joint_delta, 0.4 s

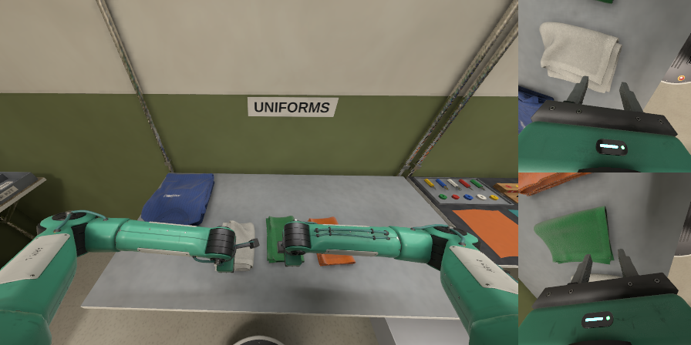R joints 56 37 -89 122 43 -88 -4, 442 -107 909, 24 -1 -97, -97 -1 -24, 50. L joints 63 36 -98 125 -136 84 4, 423 103 911, 24 0 -97, -97 0 -24, 60. Torso joints 761. Base. Head 0 40. Camera 140 0 1561, 76 0 -64, 0 -100 0

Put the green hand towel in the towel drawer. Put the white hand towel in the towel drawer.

R485490497440505536473503 L481495495446512462468507
